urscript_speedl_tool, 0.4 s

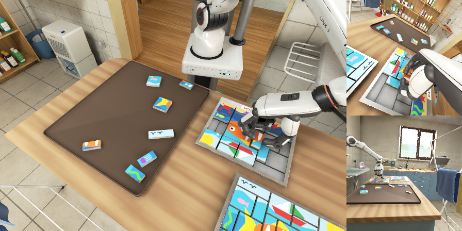R 257 496 298, -9 98 -15, -87 0 50, 8, tips 25 46 155, 25 86 156, 9 64 89, -15 61 79, -31 59 72. Base. Camera 526, 0 78 63, 100 0 0

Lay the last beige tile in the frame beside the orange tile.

speedl(in_tool([0.000, 0.002, 0.002, 0.00, 0.00, 0.00]), a=5)
rq_move(255)
set_thumb([0.000, 0.000, 0.000])
set_index([0.000, 0.000, 0.000])
set_middle([0.000, 0.000, 0.000])
set_ring([0.000, 0.000, 0.000])
set_little([0.000, 0.000, 0.000])
set_base([0.000, 0.000, 0.000])
